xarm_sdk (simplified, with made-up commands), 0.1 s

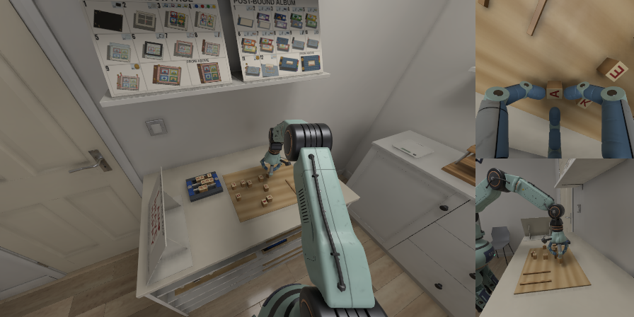R 579 -252 53, 1 0 -100, 4 100 0, 33, tips 0 -24 132, 21 12 132, -21 12 133. Base. Camera 47 177 722, 70 -29 -65, -39 -92 0
arm.set_servo_cartesian([578.6, -252.3, 52.9, 179.8, 0.3, 177.7])
arm.set_gripper_position(195)
arm.move_thumb(0.0, -24.4, 132.5)
arm.move_index(20.7, 11.8, 132.2)
arm.move_middle(-21.3, 12.3, 132.5)
base.move(0.0, 0.0, 0.0)

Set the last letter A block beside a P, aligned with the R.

arm.set_servo_cartesian([578.5, -252.3, 42.6, 179.7, 0.3, 177.2])
arm.set_gripper_position(196)
arm.move_thumb(0.0, -24.6, 132.5)
arm.move_index(20.8, 11.9, 132.1)
arm.move_middle(-20.8, 11.7, 132.4)
base.move(-0.1, 0.0, 0.0)
